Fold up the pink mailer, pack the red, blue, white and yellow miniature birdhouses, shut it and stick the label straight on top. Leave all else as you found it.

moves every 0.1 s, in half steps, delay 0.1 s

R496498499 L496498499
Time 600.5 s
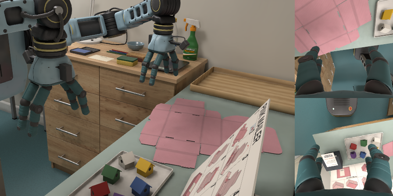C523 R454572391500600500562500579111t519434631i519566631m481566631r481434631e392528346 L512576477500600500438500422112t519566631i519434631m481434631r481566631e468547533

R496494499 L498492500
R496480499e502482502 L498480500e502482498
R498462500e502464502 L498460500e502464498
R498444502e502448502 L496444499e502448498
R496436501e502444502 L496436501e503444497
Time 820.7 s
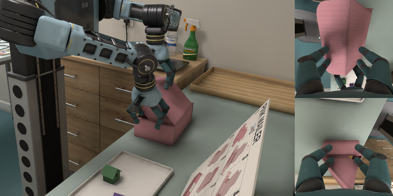C523 R506605458514594531409500541052t518466631i519534631m481534631r481466631e429529417 L511586486508600497592491461069t518543631i519457631m481457631r481543631e522543562

hold
R502510506
R503520508 L498502501
R503526508 L501512502
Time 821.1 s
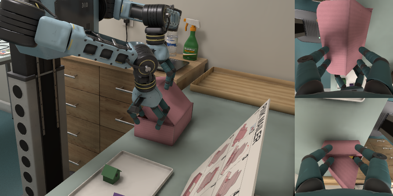C523 R506607458514594531409500541052t518466631i519534631m481534631r481466631e430530418 L511586486508600497592491461069t518543631i519457631m481457631r481543631e522543562

R501524504 L501524502
R498518504 L504532502500502500500
Rm500499500r500499500 L506536501
L511538498
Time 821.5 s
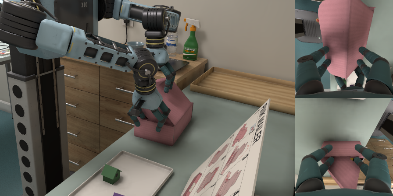C523 R506608458515594532409500541052t518466631i519534631m481534630r481466631e430531418 L511589486508600497591491460069t518543631i519457631m481458631r481543631e522544562

Rm500500501 L512538497
Rr500500501 L514536496499500498500
L517534496498500497500
L520534494496500493500
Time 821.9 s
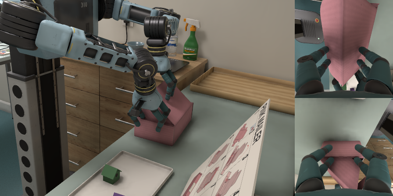C523 R506608458515593532409500541052t518466631i519534631m481534630r481466630e430531418 L512595486508600497591491460070t518543631i519457631m481457631r481543631e521547562

Rm500500502 L518534495497500492500
L509534499497500492500m500501500
L497532502497500492500
Rr500500501 L493524504497500495500m500502500
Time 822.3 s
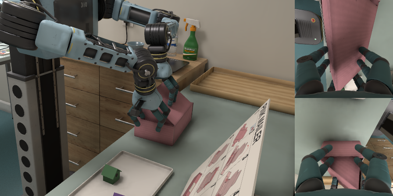C523 R506608458514593532409500541052t518466631i519534631m481534631r481466631e430531418 L514601485512599495591487460071t518543631i519456631m481455631r481543631e521549563

L495514503i500503501m500503500
hold
hold
L500508500502500506500t500496500i500505500m500506500r500495500
Rr500500501 L500510500505500511500t500492500i500510499m500511500r500489500
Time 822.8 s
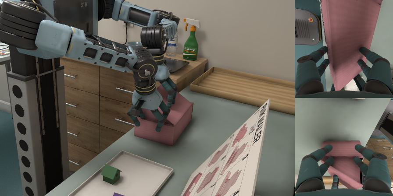C523 R506608458514593532409500541052t518466631i519534631m481534631r481465631e430531418 L514602485514599494590484460073t518544631i519455631m481455631r481545631e521550563

L498512501506500516500
L497514502507500517500i500509500
Rr500500501 L495514503508500519500
L495514503508500519500t500496500i500504500m500505500r500494500
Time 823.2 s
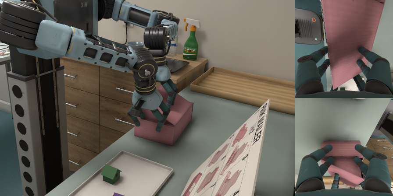C523 R506608458514593533409500541052t518466631i519534631m481534631r481466631e430531418 L513603485509599496591490460067t518542630i519459631m481459631r481542631e521551563

L495514503508500519500t500498501i500502500m500503500r500496501
L497514502508500519500i500501500m500502500r500497501
L497516502508500519500t500498501i500501500m500501500r500497501
L498516501508500519500t500498500i500499500r500498500
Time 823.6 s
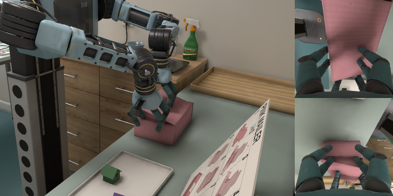C523 R506608458515593532409500541052t518466631i519534631m481534631r481466631e430531418 L513604486501600499592499460068t518543631i519459631m481459631r481543631e520552562

Lm500501500
Rm500501501r500500501 L498508501504500509500i500501500m500501500
L497504502
hold
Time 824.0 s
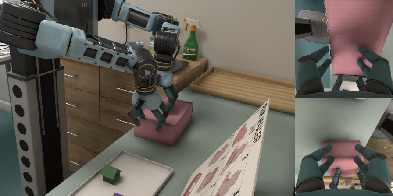C523 R506608458515593533409500541052t518466631i519534631m481534631r481466631e430531418 L513606486494600502592506460068t518543631i519458631m481459631r481543631e520553561

hold
Lt500499501
Re502528499
Rm500500501e492560496 Le499502498
Re488586496
Re483596500 Lt500499500i500498500m500498500r500501500
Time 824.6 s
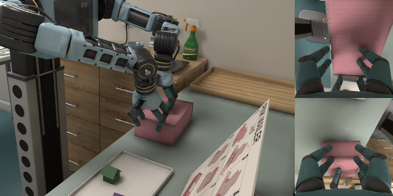C523 R506608458514594532409500540052t518466631i519534631m481534631r481466631e429534417 L512606486494600503591507460069t518544631i519459631m481459631r481542631e520553560

Re486600507
Re488600515
Re492602524
Re492600532
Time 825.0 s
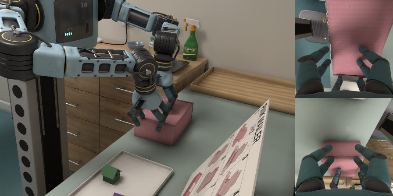C523 R506608458514594532408500540052t518466631i519534631m481534631r481466631e426549417 L512606486494600503592507460070t518544631i519457631m481458631r481542631e520553560

Rr500499500e496600541 Lr500502500
Re499600549 Lt500498500
R499516503t500504500i500497500m500496500r500503500e502596557 L499502503t500502501i500496500m500496500r500506501
R496496498496500501500t500510500i500495500m500495500r500505500e502568542 L499490503r500506501
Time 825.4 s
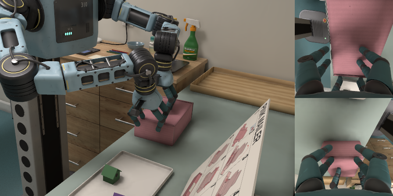C523 R506608458514593532408500540052t518466631i519534631m481534631r481466631e425569425 L512606486494600503591507460070t518544631i519457631m481457631r481542631e520553561

R491472489492502498500t500505500e498530518 L502474503t500503501i500497500r500507501
R480462470479510490500t500505500i500495500m500495500 L516464509495500503500r500503500
R465462451465518480500t500503500i500495500m500495500r500505500 L527462518489500502500t500501499r500500499
R450476437452526472500i500495500m500494500r500505500 L539472529482500502500
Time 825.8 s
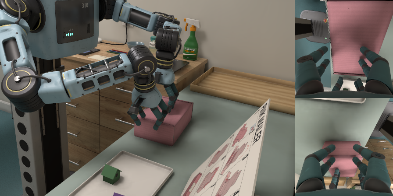C523 R505605456516594529409503542041t518472631i519529631m481530631r481470631e424573426 L513603486493600503591508460076t518546632i519454631m481454631r481548632e520552561

R447488432447528468500i500498500m500497500r500503500 L548482533479500502500r500498500
R447494428444528467500t500508498i500488497m500488497r500512497 L557492534478500503500r500499500
R446498423444526467500t500501500i500499500m500499500r500502500 L558496533476500504500
R437498417446522466500t500499500r500501500 L559496535476498504500
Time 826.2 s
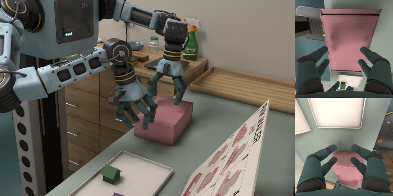C523 R498602444535594497419531550031t518477631i519524631m481524631r481475631e409570420 L521599490492599492591504459076t518547631i519454631m481454631r481547631e522551571

R429496408447516464500 L557494534475498502500
R418494403451506463500 L555494535477500501500e499500563
R412494398457496464500 L555494535477500501500e497500560
R408496398463488470500 L557496534478500503500e495500557
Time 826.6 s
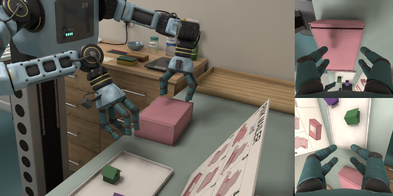C523 R487601428551579466434561544032t518476631i519524631m481524631r481476631e389563416 L530598495489597478591501460076t518547631i519454631m481454631r481546631e523552583

R404498400470484477500 L556496533478498503500
R402506407477484487500 L544496526482498502500
R398512409483490497500
R399522411490498507500
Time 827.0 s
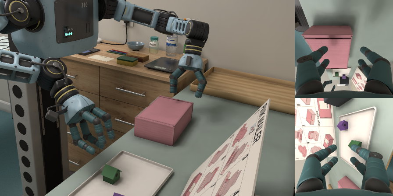C523 R472600411565562457443578526032t518476631i519524631m481525631r481476631e368537416 L539597500488593466592497460076t518547631i519454631m481454631r481546631e522552591

R400530408495504511500
R410532402493506500500 L498500501
R420528392491504482500
R438522390485498464500
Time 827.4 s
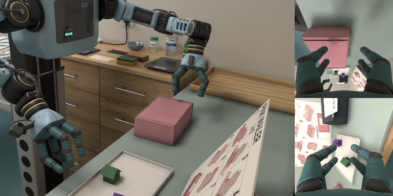C523 R456605396564562454441577522032t518476631i519524631m481525631r481476631e363520420 L541597501488593464592497460076t518547631i519454631m481454631r481546631e522553592

R453518397482492452500
R469516407481488443500
R482512416480486438500
R491510422481484436500
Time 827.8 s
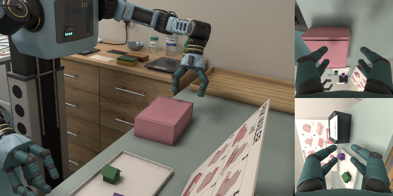C523 R448608377577541450461591514032t518476631i519524631m481525631r481476631e359526422 L540597501488593464592497460076t518547631i519454631m481454631r481546631e522553592

R493508425481482433500
R495504446486486447500
hold
R500496493496498486500
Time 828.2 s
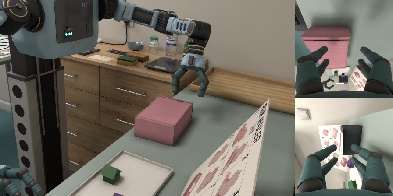C523 R446609363590506456494600502032t518476631i519524631m481525631r481476631e367541417 L541597501488593465592497460076t518547631i519454631m481454631r481546631e522553592

hold
hold
hold
hold
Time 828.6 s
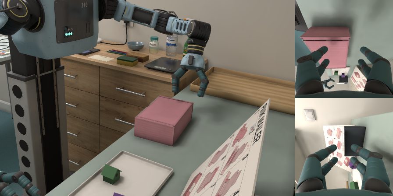C523 R446609362590500457500600500032t518476631i519524631m481525631r481476631e368544416 L541597501488593465592497460076t518547631i519454631m481454631r481546631e522553593

hold
hold
R501496502
hold
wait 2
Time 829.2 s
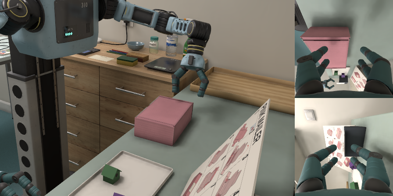C523 R446608362590500457500600500032t518476631i519524631m481525631r481476631e368544416 L541597501488593465592497460076t518547631i519454631m481454631r481546631e522553592

R514498496t500502500i500498500m500497500r500502500
R530498487t500505500i500495500m500494500r500505500
R539498483
R541498482t500505500i500495500m500494500r500505500
R538498484t500505500i500495500m500494500r500505500
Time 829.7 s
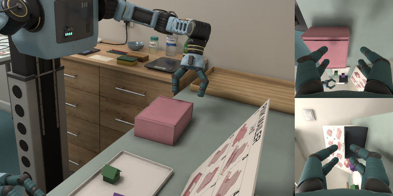C523 R451609360590500457500600500024t518480631i519520631m481520631r481480631e371546416 L541597501488593465592497460076t518547631i519454631m481454631r481546631e522553592

R536498485i500495500m500494500r500505500
R525496490t500505500i500495500m500494500r500505500
Rt500505500i500495500m500494500r500505500
Ri500495500m500494500r500505500
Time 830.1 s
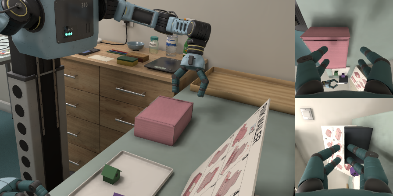C523 R456609357590500457500600500015t518485631i519516631m481514631r481485631e373549415 L541597501488593465592497460076t518547631i519454631m481454631r481546631e522553592

Rt500505500i500495500m500494500r500505500
Rt500505500i500495500m500494500r500505500
Ri500495500m500495500r500505500
Rt500505500i500495500r500505500
